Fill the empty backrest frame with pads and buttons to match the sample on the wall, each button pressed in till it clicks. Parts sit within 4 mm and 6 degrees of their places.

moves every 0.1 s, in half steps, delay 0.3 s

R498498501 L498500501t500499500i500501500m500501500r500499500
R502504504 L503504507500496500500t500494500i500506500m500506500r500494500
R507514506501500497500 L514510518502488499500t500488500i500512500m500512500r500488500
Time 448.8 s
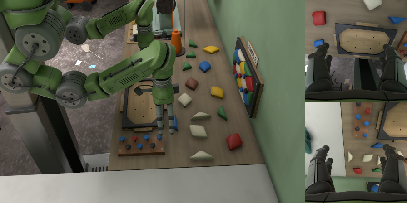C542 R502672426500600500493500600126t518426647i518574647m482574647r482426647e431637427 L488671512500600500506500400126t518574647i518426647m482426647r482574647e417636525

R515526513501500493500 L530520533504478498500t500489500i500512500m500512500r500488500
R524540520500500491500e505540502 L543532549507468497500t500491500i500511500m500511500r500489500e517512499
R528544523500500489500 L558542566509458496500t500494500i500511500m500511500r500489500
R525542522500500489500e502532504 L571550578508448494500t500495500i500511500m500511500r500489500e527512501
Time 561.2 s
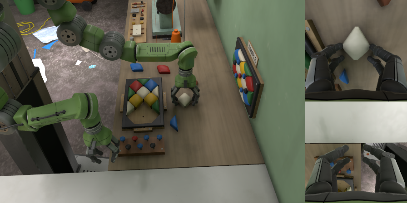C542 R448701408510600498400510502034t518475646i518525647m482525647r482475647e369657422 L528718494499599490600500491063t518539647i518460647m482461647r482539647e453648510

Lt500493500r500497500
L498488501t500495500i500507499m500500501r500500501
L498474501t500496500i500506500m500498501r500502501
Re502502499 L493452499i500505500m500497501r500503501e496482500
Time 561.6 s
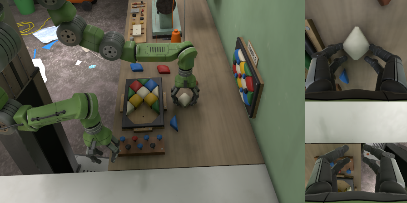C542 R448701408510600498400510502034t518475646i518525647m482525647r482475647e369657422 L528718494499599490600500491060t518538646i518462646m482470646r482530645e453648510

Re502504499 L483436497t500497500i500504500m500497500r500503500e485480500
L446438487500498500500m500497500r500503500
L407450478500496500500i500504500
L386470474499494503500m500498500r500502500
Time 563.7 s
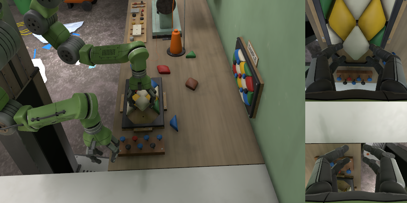C542 R448701408510600498400510502034t518475646i518525647m482525647r482475647e369658422 L480707482500599490600500499061t518538647i518461647m482466646r482535646e408653515

L502514495t500496500i500506500m500498501r500502501
L500516496502500499500i500505500m500496501r500503501
L498514501t500497499i500505499r500503500
L497508503i500504499m500497500r500503500
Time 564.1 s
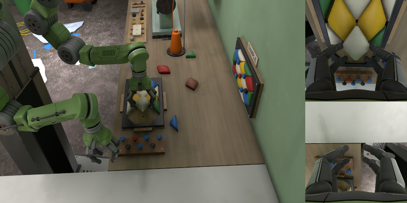C542 R448701408510600498400510502034t518475646i518525647m482525647r482475647e369658422 L480708482500600491600500500060t518538647i518462647m482470646r482530646e408654515

L495502504t500498500i500503500r500502500
Lt500499500i500501500m500501500r500499500
Lt500500501i500499500m500501500
Lt500501500i500499500m500501500r500499500
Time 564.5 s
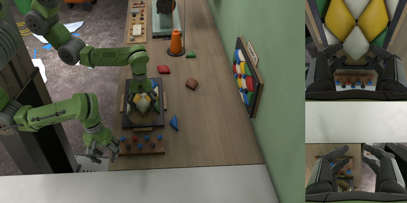C542 R448701408510600498400510502034t518475646i518525647m482525647r482475647e369658422 L480711482500600491600500500061t518538646i518461647m482467646r482533646e408655515

Lt500502500i500498500m500498500r500502500
Lt500503500i500497500m500497500r500503500
Lt500503500i500497500m500495500r500505500
Lt500501500i500499500m500493500r500507500
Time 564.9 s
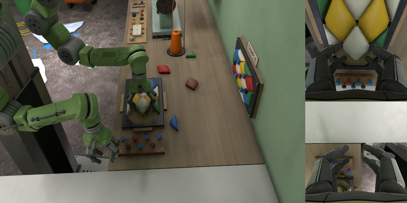C542 R448701408510600498400510502034t518475646i518525647m482525647r482475647e369658422 L480711482500600491600500500064t518539647i518460647m482467646r482533646e408655515

Li500501500
hold
hold
hold
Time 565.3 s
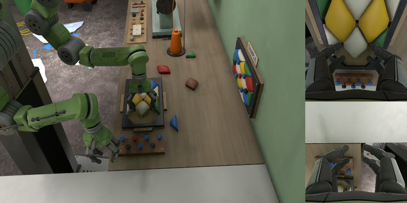C542 R448701408510600498400510502034t518475646i518525647m482525647r482475647e369658422 L480711482500600491600500500068t518542647i518458647m482461646r482538646e408655515

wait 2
L500484504503498501500
L500470515506496504500t500502500i500497500m500497500r500504500
L503468540514486511500t500504500i500496500m500496500
L505474570525476517500r500504500
L510480598536468523500
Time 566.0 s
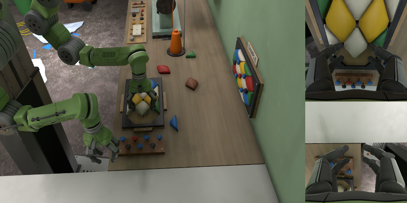C542 R448701408510600498400510502034t518475646i518525647m482525647r482475647e369658422 L480710483500600492600500500067t518542647i518459647m482459646r482541646e408654515

L510484616544462526500
L507486624543462529500
L503486626539464529500
L492490626530460519500
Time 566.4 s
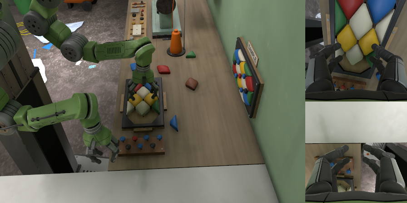C542 R448701408510600498400510502034t518475646i518525647m482525647r482475647e369658422 L481704497488599508598510518074t518545647i518455647m482456646r482544646e414649513

L479498625525454507500
L468504626524454494500
L464508625526458489500
L463512624526470495500
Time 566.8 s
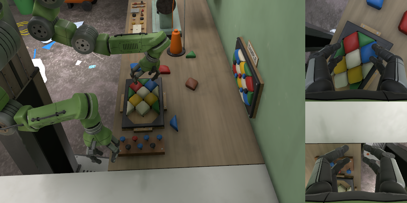C542 R449701408510600498400510502034t518475646i518525647m482525647r482475647e369658422 L481701525464590526585519549075t518545647i518455647m482455646r482545646e426640514

L465512618526480504500
L470510601521488508500
L477510578516496511500
L484510553512498508500
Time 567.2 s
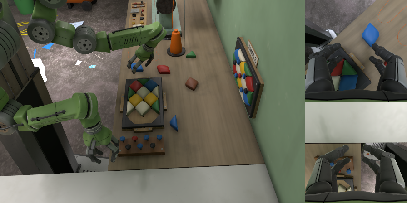C542 R448701408510600498401510502034t518475646i518525647m482525647r482475647e369658422 L473703552460587529566506575075t518545647i518455647m482455646r482545646e423644519

L488510532
L493506514505500502500
L498502505
hold
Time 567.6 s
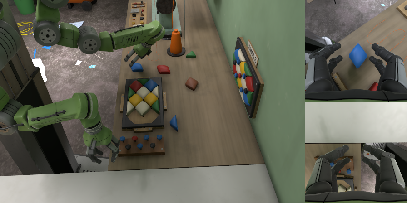C542 R448701408510600498400510502034t518475646i518525647m482525647r482475647e369658422 L468705570452580536561501579075t518545647i518455647m482455646r482545646e426647522

L497500499
hold
hold
hold
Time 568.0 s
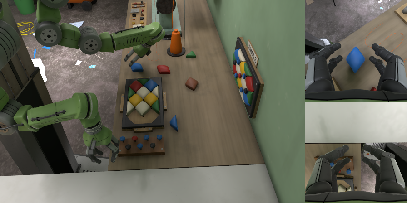C542 R448701408510600498400510502034t518475646i518525647m482525647r482475647e369658422 L467706572451579538561500579075t518545647i518455647m482455646r482545646e426647522

L499512498e500500500
L501526497500502500500e502504499
L499534498
L499534498t500498500i500503500m500503500r500497500
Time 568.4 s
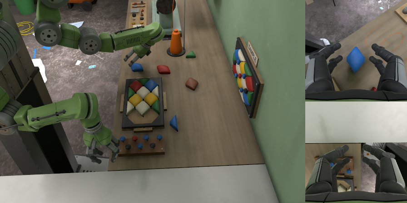C542 R448701408510600498400510502034t518475646i518525647m482525647r482475647e369658422 L467707572451579538561500579075t518545647i518455647m482455646r482545646e426647522

L499526498t500495500i500505500m500505500r500495500
L497518499m500505500r500495500
Lt500496500i500505500m500505500r500495500
Lt500495500i500505500m500505500r500495500
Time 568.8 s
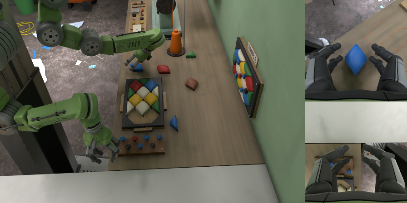C542 R448701408510600498400510502034t518475646i518525647m482525647r482475647e369658422 L468714572451578538562500579073t518545647i518456647m482456646r482544646e427649522

L497500499t500498500i500503500m500503500r500497500
Lt500495499i500507499m500508499r500492499
hold
Lt500495499i500507499m500510499r500490499
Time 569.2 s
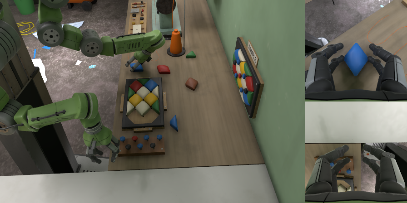C542 R448701408510600498400510502034t518475646i518525647m482525647r482475647e369658422 L467716572451579538562500579061t518538647i518462647m482461646r482539646e427651522

Lt500501500i500498500m500502500r500498500
Li500496501r500497501
hold
L499500498m500503500r500496500
hold
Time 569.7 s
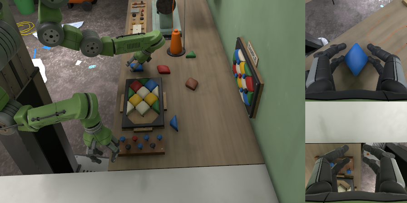C542 R448701408510600498400510502034t518475646i518525647m482525647r482475647e369658422 L467716572451579538562500579050t518534646i518468646m482462646r482538646e427651522

Lm500504501r500495500
Lm500504500
Lm500505500r500494499
L498494501t500502501i500498500m500503500r500496500
L498484501t500502500r500496499
L501468493500502500500t500501500
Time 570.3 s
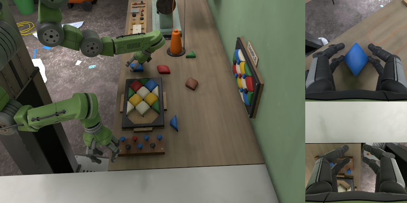C542 R448701408510600498400510502034t518475646i518525647m482525647r482475647e369658422 L468716571451579538562500579057t518536646i518464647m482462647r482538647e427651522

L506450478500506500500m500504499
L515446450501512502500
L527454414501520506500
L533468391501526508500
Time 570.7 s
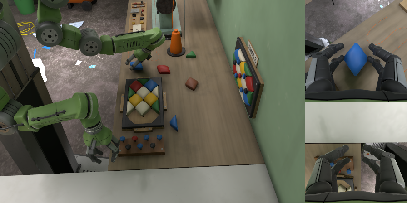C542 R448701408510600498400510502034t518475646i518525647m482525647r482475647e369658422 L468711570452579539563500578060t518538647i518462647m482461647r482538647e426649522

L533478381501530506500m500505499
L527488377497530503500
L517494375496530500500
L503496374496532495500r500495500
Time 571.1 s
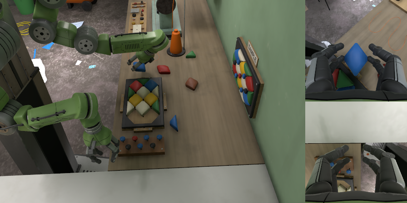C542 R448701408510600498400510502034t518475646i518525647m482525647r482475647e369658422 L474702551457577547575501566060t518538647i518462647m482461647r482538647e425644517

L494498373495534489500
L486500375493534488500
L480502375491536491500r500495499
L476506375495536493500
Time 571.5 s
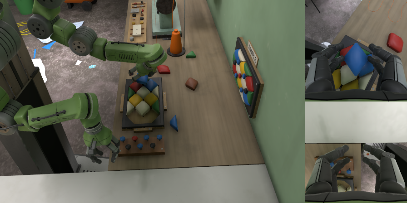C542 R449701408510600498400510502034t518475646i518525647m482525647r482475647e369658422 L478701524471578555589500546060t518538647i518462647m482462646r482539647e423641511

L474510376500536500500
L477512388502532505500m500505500r500495499e516492458
L481512408503526507500e518488457
L485512432501520506500r500494500e514492463
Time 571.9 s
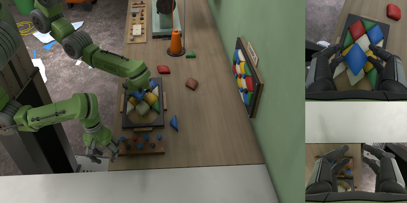C542 R448701408510600498400510502034t518475646i518525647m482525647r482475647e369658422 L474702497492581558598495520060t518538647i518462647m482462646r482538646e418643508

L490512458500512504500e509496476
L493508479498506501500e505498487
Re500502500 L496504491e502496495
hold
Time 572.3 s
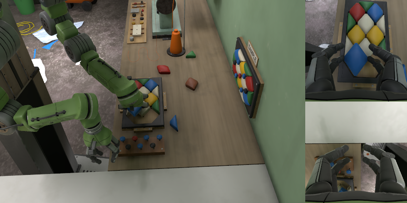C542 R448701408510600498400510502034t518475646i518525647m482525647r482475647e369657422 L471704479499579562600500501060t518538647i518462647m482461647r482538646e422641499

L500500500500500500500m500506500
L500500500
hold
hold
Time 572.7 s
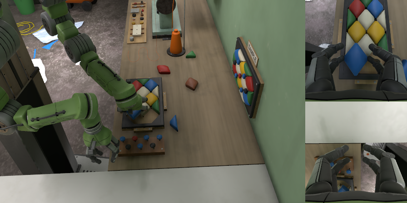C542 R448701408510600498400510502034t518475646i518525647m482525647r482475647e369658422 L470705477501579561600500499060t518538647i518462647m482461647r482538647e422640497

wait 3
L499500503m500507499
hold
hold
L498498501
hold
Lr500494499
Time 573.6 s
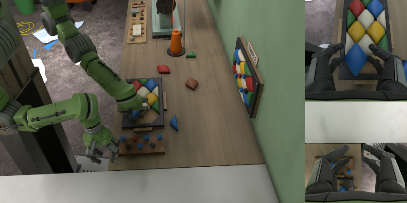C542 R448701408510600498400510502034t518475646i518525647m482525647r482475647e369657422 L471705477500579562600500500060t518538647i518462647m482462647r482538647e422640497

L498502501
L497510497
L497516497
L498518501
L499516503t500503500i500496500m500503499r500498499
L502508504500500500500m500502499
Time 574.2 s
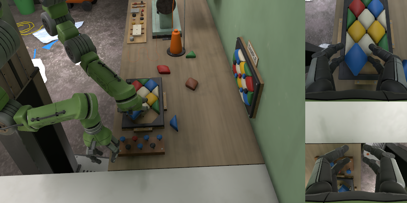C542 R448701408510600498400510502034t518475646i518525647m482525647r482475647e369657422 L470706476500579562600500500060t518538647i518462647m482462647r482538647e423641496

L502502504t500503500m500501499r500499500
L502502504r500499500
L499502503m500501500
L498500501m500501500r500499500
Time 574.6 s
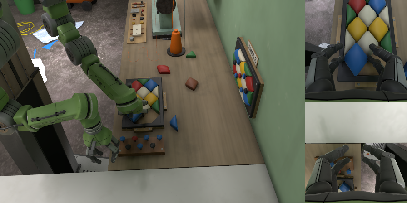C542 R448701408510600498400510502034t518475646i518525647m482525647r482475647e369657422 L470710476500579562600500500064t518540647i518460647m482462646r482539646e423643496

Lm500499500
Lr500500501
Lm500499500
L498498501m500499500r500501500
